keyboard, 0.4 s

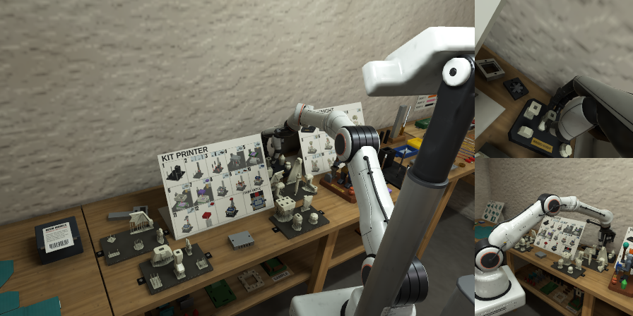R 192 768 1323, -2 100 -2, -57 0 82, 23, tips 20 44 176, 34 89 178, 9 87 178, -14 61 79, -31 60 72. Base. Camera 853, 3 51 86, 100 -6 0

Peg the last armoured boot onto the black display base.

> z16 thumb 1 -6 0 index 0 7 0 middle 0 9 0 ring 1 -3 7 little 1 -5 8
